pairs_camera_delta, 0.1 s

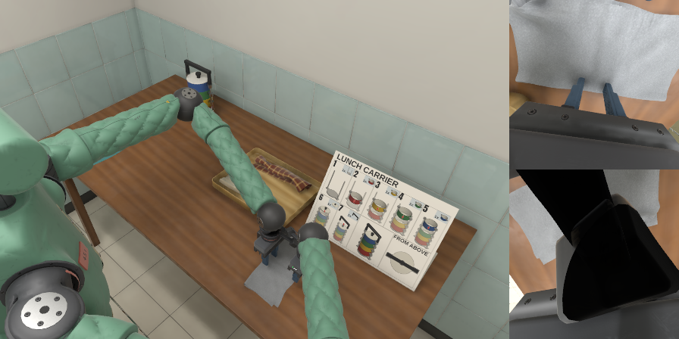R 145 332 1280, -9 68 73, 66 -51 55, 36. L 52 297 1358, 1 74 68, -66 51 -55, 36. Base. Camera 1931, -1 -74 -68

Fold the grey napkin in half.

R: position x=-2 y=+2 z=+4 rotation rx=+0.0 ry=-0.4 rz=-0.3 | L: position x=+0 y=+1 z=+1 rotation rx=+0.0 ry=-0.1 rz=+0.1
